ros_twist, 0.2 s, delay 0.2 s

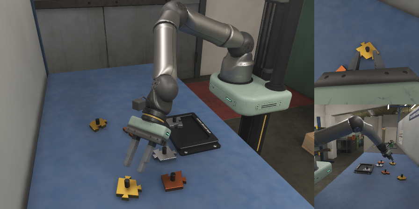R 645 450 62, 53 45 -72, 65 -76 0, 33. Base. Camera 748 951 517, -28 -84 -47, -95 31 0

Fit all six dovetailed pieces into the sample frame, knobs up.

twist: {linear: {x: 0.034, y: 0.025, z: -0.044}, angular: {x: 0.00, y: 0.00, z: 0.00}}
gripper: {position: 0.033}
cmd_vel: {linear: {x: 0.000, y: 0.000}, angular: {z: 0.00}}
